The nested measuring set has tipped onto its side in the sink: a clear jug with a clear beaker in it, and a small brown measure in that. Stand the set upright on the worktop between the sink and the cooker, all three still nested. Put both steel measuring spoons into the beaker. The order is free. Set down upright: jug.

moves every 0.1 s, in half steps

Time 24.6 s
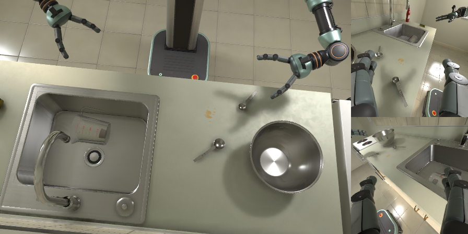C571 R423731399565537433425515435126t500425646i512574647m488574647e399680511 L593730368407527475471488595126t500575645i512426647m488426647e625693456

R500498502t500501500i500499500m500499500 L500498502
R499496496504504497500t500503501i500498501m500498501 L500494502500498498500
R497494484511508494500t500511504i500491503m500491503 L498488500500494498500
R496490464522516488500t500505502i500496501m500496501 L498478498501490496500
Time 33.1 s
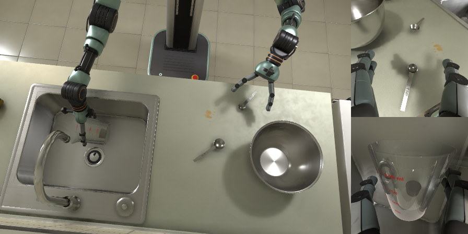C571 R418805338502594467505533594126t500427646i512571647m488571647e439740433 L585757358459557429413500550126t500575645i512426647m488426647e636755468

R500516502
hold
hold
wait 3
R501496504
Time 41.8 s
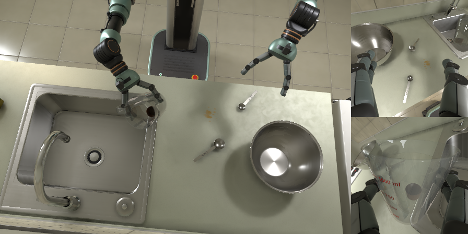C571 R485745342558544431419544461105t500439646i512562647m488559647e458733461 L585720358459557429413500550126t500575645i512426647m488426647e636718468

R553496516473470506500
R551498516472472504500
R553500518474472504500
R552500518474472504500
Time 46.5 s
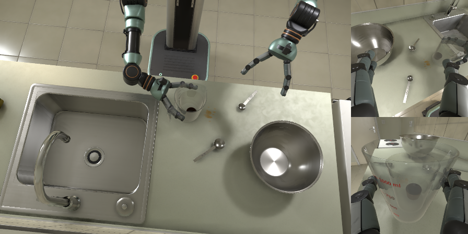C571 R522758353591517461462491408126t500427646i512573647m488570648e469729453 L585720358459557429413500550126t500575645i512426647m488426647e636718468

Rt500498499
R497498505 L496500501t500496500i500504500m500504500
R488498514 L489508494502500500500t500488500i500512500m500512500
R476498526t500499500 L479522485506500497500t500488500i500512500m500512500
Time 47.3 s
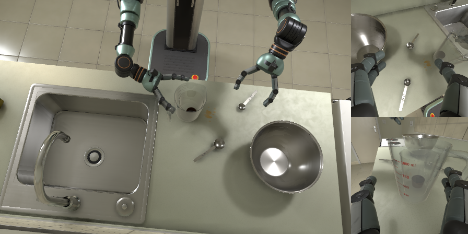C571 R512757363590517461462491408126t500425645i512574646m488573647e464735464 L576732349461566436414498551095t500558646i512447647m488447647e610730456

R437482547502502502500 L439560447522500488500t500494500i500511500m500511500
R433476535507506505500 L441558447522500486500t500492500i500511500m500511500
R428472528509508509500 L444560444522500484500t500491500i500504500m500504500
R429474526509508509500 L450560441521498482500t500491500i500505500m500505500
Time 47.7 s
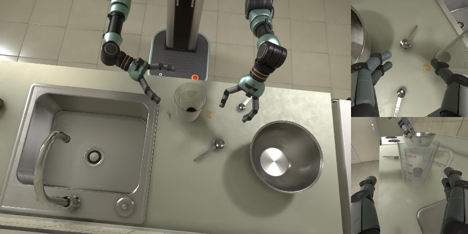C571 R498754370588522459459494409126t500425645i512574646m488573647e455739474 L564745338467579448414498551075t500550646i512458647m488458647e588728442

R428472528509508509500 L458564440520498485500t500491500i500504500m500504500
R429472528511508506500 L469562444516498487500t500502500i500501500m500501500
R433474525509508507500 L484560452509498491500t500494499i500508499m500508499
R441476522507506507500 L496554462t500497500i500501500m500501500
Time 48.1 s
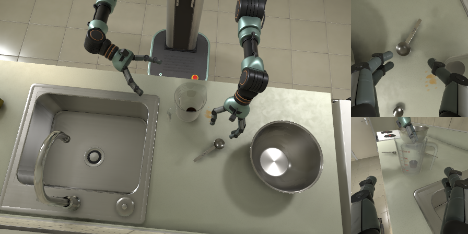C571 R483748375584531455454498411126t500425645i512574646m488573647e442738480 L556758326475587458414500551066t500544646i512462647m488462647e577717429

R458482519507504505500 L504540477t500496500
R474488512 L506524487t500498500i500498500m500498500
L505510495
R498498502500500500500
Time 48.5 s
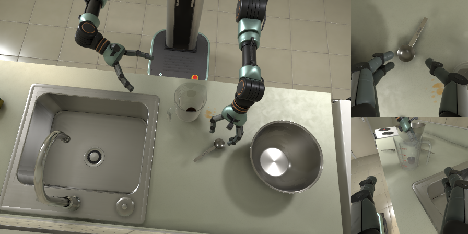C571 R477746378583534455452500412126t500425645i512574646m488573647e436736483 L556765322476587458414500550061t500540646i512462647m488462647e577714426

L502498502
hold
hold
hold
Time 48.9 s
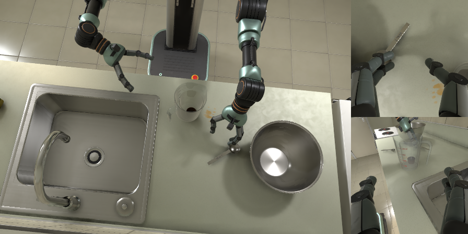C571 R477746377583534455452500412126t500425645i512574646m488573647e436736483 L556765322476587458413500550060t500540646i512462647m488462647e577714426

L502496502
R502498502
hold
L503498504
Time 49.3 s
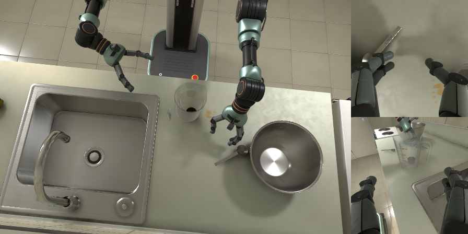C571 R477746377583534455452500412126t500425645i512574646m488573647e436736483 L557765322476587458413500550060t500540646i512462647m488462647e577714426

hold
hold
L502498500500498500500t500508500i500491500m500491500
L503500495498496500500t500516500i500483500m500483500
L507500491496492499500t500518500i500482500m500482500
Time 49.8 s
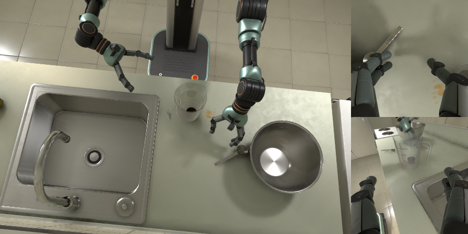C571 R477746377583534455452500412126t500425645i512574646m488573647e436736483 L557765321476587457413500549076t500547646i512454647m488454647e577713426

L510502486493490497500
L510502484491488497500
L511504482491486497500
L510504484492486499500i500499500m500499500
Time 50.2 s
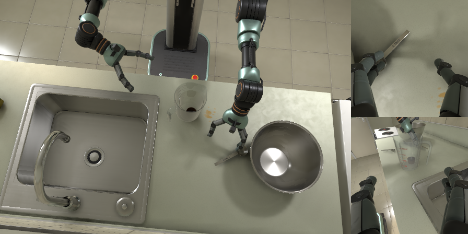C571 R477746377583534455452500412126t500425645i512574646m488573647e436736483 L559766317482585451409504541099t500559646i512443647m488443647e577713426

L510504484492488499500
L508502489494490499500
L505500493496494499500
L504504497498496498500
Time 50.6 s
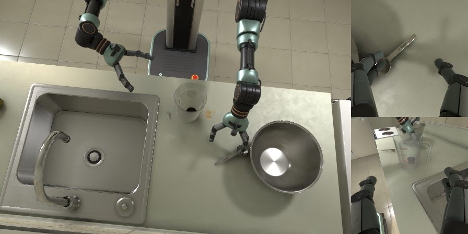C571 R477746377583534455452500412126t500425645i512574646m488573647e436736483 L561767314486583446406506535100t500559646i512442647m488442647e576712425

L502514502
L501522504
L501524504
L499518504
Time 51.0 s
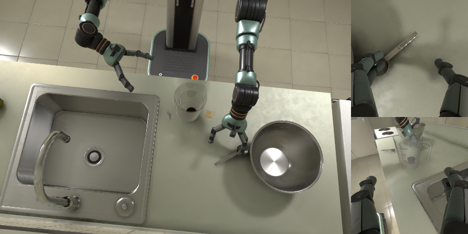C571 R477746377583534455452500412126t500425645i512574646m488573647e436736483 L561770314487583446406507534100t500559646i512442647m488442647e576711424

L497508505500500502500
L489500510
L482496513501500504500
L472494517503502506500
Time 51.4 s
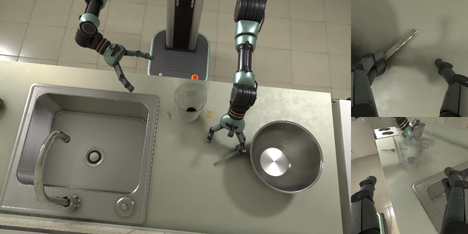C571 R477746377583534455452500412126t500425645i512574646m488573647e436736483 L559772315486583446406506534100t500559646i512442647m488442647e575712425

L468494515503502506500
L466494516503502506500
L464494518503500508500
L464494518503500508500
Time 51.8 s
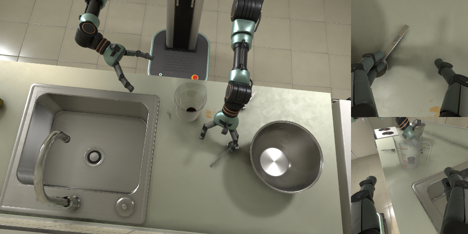C571 R477746377583534455452500412126t500425645i512574646m488573647e436736483 L551772318481584448406500535100t500559646i512442647m488442647e572714427

L466494518503502506500
L470494515503502506500
L476494514503500506500
L484490511503500504500
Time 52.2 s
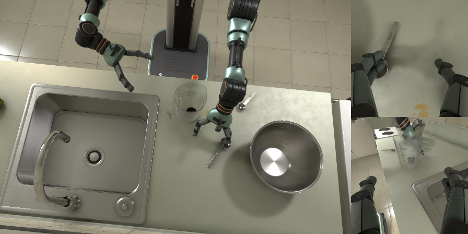C571 R477746377583534455452500412126t500425645i512574646m488573647e436736483 L545771321477584450407496535100t500559646i512442647m488442647e570715428

L491482508
L498472502
L509468503
L529478501502500498500
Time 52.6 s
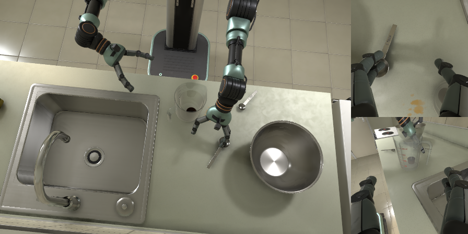C571 R477746377583534455452500412126t500425645i512574646m488573647e436736483 L544766321477584451407495535100t500559646i512442647m488442647e569715429

L551494502503500495500
L565502500503500493500
L565502500503500491500
L551502502503500493500
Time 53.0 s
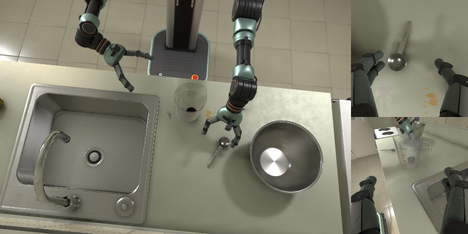C571 R477746377583534455452500412126t500425645i512574646m488573647e436736483 L555766321481586453406499535100t500559646i512442647m488442647e575715428

L531500503
L515498504502500498500
L505498503
hold
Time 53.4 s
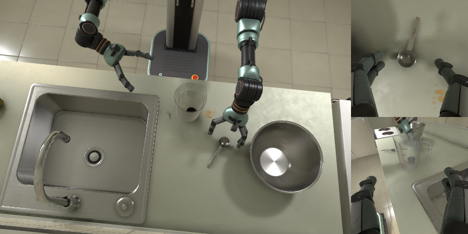C571 R477746377583534455452500412126t500425645i512574646m488573647e436736483 L560767321482587454406500535100t500559646i512442647m488442647e577715428

hold
L500502500t500495500i500504500m500504500
L502508500500498500500t500487500i500511500m500511500
L502514498502498500500i500512500m500512500
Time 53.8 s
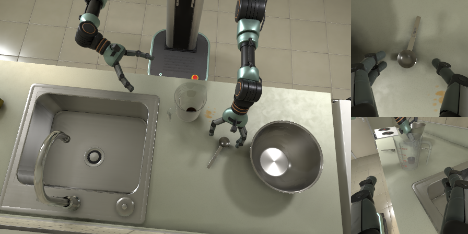C571 R477746377583534455452500412126t500425645i512574646m488573647e436736483 L560768321483587454406500535090t500554646i512447647m488447647e577715427

L503518495504498499500i500512500m500512500
L503518493504498497500t500496500i500512500m500512500
L503518495504496497500t500497500i500511500m500511500
L502512498t500495500i500505500m500505500
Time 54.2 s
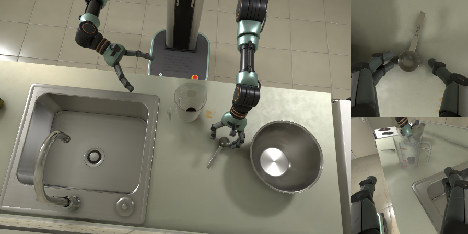C571 R477746377583534455452500412126t500425645i512574646m488573647e436736483 L560773319485589456406500533065t500545646i512463647m488463647e576710424

L500508502502498500500t500493500i500503500m500504500
Lt500501500i500502500
Lt500493499i500509499m500509499
L503498504t500496500i500501500m500501500
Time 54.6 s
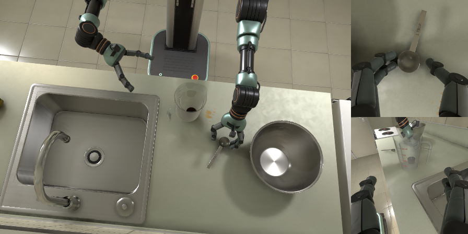C571 R477746377583534455452500412126t500425645i512574646m488573647e436736483 L560773319485589457405500532058t500541646i512466647m488466647e576709423

Lt500495500
Lt500497500i500504500m500504500
Lt500495500i500505500m500505500
Lt500495500i500505500m500505500
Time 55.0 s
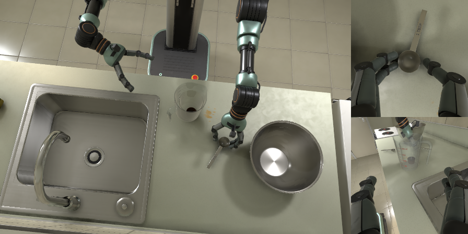C571 R477746377583534455452500412126t500425645i512574646m488573647e436736483 L560774319485589457405500532046t500534646i512470647m488471647e576709423

Lt500495500i500505500m500505500
Lt500495500i500505500m500505500
Lt500495500i500505500m500505500
Lt500494500i500505500m500505500
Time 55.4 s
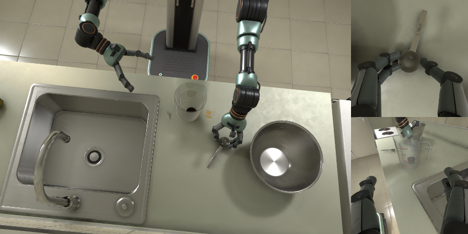C571 R477746377583534455452500412126t500425645i512574646m488573647e436736483 L560774319485589457405500532037t500529646i512474647m488476647e576709423

Lt500500499i500500499m500505500
Lt500497499i500502499m500502499
Lt500492498i500506499m500504499
Lt500491498i500507499m500504498
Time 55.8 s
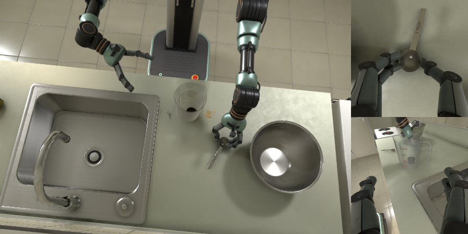C571 R477746377583534455452500412126t500425645i512574646m488573647e436736483 L560774319485589457405500532031t500526645i512477646m488478646e576709423

Lt500494499i500505499
Lt500495499i500505499m500505499
L501492506m500505499
L501484508t500494499i500506499m500506499
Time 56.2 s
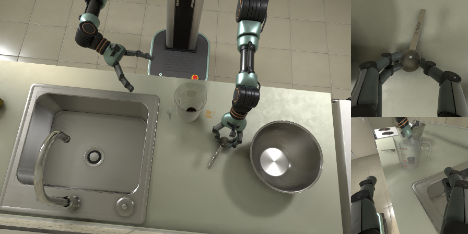C571 R477746377583534455452500412126t500425645i512574646m488573647e436736483 L560773319485589457405500532030t500525645i512478646m488479646e576709423

L504472510t500493498
L504460514
L506454515t500493498m500507498
L505458515
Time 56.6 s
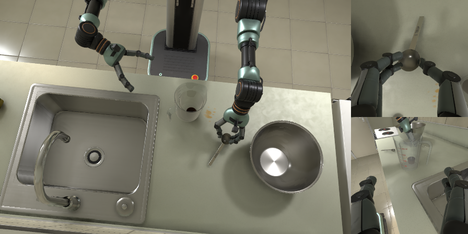C571 R477746377583534455452500412126t500425645i512574646m488573647e436736483 L561765321485589457405500532028t500524645i512479646m488480646e576713426

L504472510
hold
L500496502
Lt500494499i500506498
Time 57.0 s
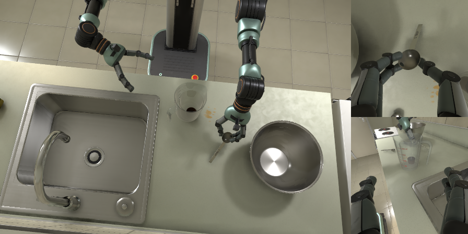C571 R477746377583534455452500412126t500425645i512574646m488573647e436736483 L561763322485589457405500532026t500523645i512479646m488481646e577714427

hold
hold
L499490504
L497480507
